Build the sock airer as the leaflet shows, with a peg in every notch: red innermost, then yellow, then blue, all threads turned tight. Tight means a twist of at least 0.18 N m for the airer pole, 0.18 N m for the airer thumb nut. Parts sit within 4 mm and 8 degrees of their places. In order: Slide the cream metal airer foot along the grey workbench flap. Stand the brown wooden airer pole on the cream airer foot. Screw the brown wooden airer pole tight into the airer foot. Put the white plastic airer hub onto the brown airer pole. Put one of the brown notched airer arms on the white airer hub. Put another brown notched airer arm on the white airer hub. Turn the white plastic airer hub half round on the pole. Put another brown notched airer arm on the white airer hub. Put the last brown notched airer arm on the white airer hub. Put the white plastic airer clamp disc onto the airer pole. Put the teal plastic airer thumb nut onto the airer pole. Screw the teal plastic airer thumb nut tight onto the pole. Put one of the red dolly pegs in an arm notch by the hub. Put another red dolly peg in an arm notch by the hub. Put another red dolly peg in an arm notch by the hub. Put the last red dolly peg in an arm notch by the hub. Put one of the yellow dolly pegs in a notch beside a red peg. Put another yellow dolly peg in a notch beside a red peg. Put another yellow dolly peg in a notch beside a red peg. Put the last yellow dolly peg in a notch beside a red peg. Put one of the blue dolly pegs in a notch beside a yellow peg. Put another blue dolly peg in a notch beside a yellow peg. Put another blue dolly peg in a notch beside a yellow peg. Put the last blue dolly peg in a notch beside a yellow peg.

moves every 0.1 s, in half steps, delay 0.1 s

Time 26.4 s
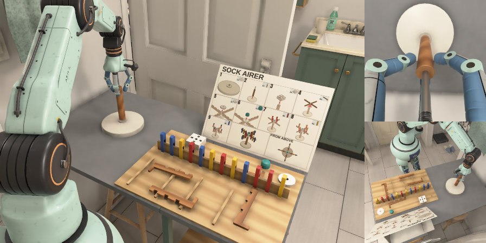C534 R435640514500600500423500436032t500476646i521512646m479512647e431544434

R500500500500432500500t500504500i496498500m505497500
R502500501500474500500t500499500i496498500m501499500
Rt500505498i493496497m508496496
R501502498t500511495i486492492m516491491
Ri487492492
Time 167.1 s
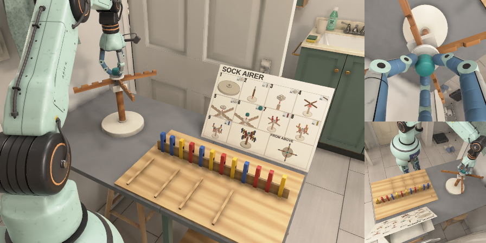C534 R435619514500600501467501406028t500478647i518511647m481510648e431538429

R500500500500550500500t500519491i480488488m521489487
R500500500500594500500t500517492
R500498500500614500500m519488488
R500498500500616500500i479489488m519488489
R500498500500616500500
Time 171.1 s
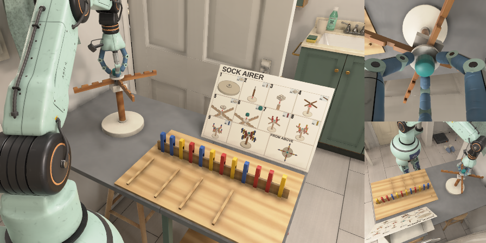C534 R435619514500600501453500588040t500472647i525514646m475514646e431538429

R500500500500384500500
R500500500500382500500
R500500500500382500500
R500500500500382500500
R500500500500384500500
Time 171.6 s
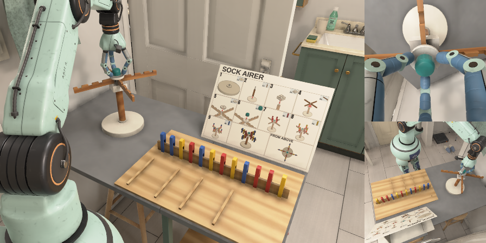C534 R435619514500600501400500497040t500472647i525514646m475514646e431538429

R500500500501384498500t500505500i496498500m503498500
R500500500501382498500
R500500500500392500500t500505500i496498500
R500500500500432500500t500505500i496498500m503498500
Rt500505500i496498500m503498500
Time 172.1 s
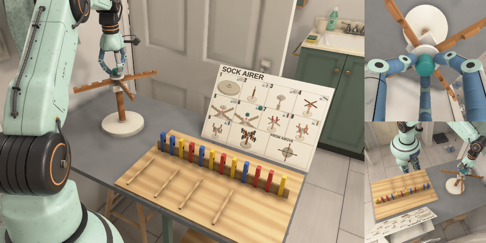C534 R435619514500600501456500410033t500477647i521512646m478513646e431538429

Rt500500499i496498500m503498500
R500500500500500500500t500499499i501500500m503498500
Rt500505498i497498498m502499499
Rt500512496i489494495m509495496
R500500500500508500500t500515494i484491492m513493493
R498500499500550500500t500513495
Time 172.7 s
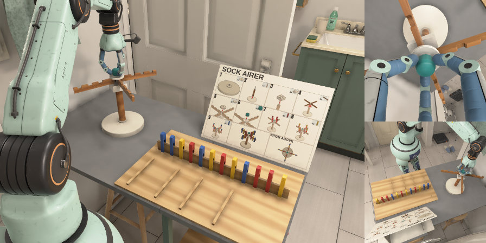C534 R435619515500600501466501406026t500480646i518511646m481511646e431538429

R498500499500594500500m513492494
R498500499500614500500t500513495m513491494
R500500500500620500500t500515494i482490491m515490492
R500500500500620500500t500516493i480489490m517489491
R498500499500618500500t500517492i479489489m518489490
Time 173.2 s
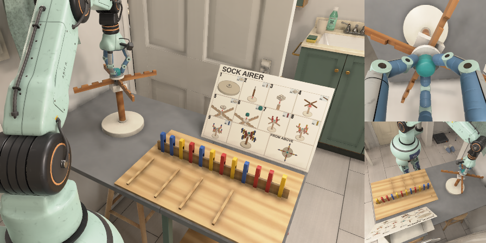C534 R435619515500600501405501470025t500480647i518510646m482511646e431538429

R498500499500618500500
R500500500499618502500
R499500502502618501500
R499500502500618500500
R500500500500618500500
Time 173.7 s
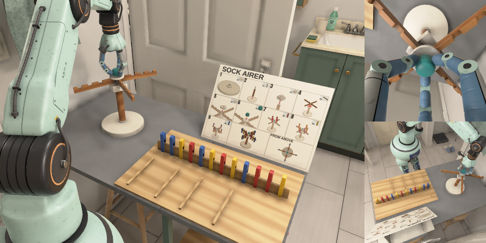C534 R435619514500600501431500573025t500480646i518510646m482511646e431538429

R499500502500616500500
R499500502502618501500
R500500500502620501500
R500500500500618500500
R500500500500618500500
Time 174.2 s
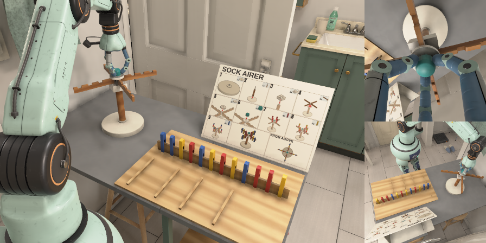C534 R435619514500600500535500594025t500480646i518511646m482511646e431538429

R500500500500618500500
R502500501500620500500
R502500501500616500500
R500500500501616498500
R500500500501620498500
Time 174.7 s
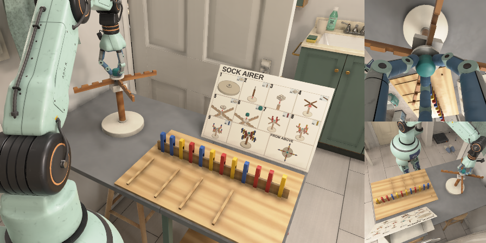C534 R435620515500600500599500511025t500480646i518511646m482511646e431538430

R500500500500620500500t500512495i485491492m514491493
R501500498500618500500t500504499i495497498m505497498
R501500498500602500500t500499500i501500500m499500500
R500500500500520500500t500497500i502502500m497502500
R500500500500432500500t500495500i503503500m495502500
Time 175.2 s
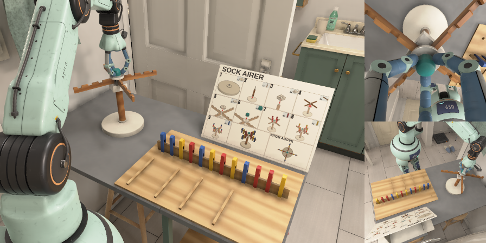C534 R435619515500600500564500423028t500478647i520511647m481511646e431538429

R500500500500390500500t500493499i505503500m494503500
R500500500500380500500i504502500m496502500
R500500500500380500500t500498500m499501501
R500500500500382500500
R500500500500382500500
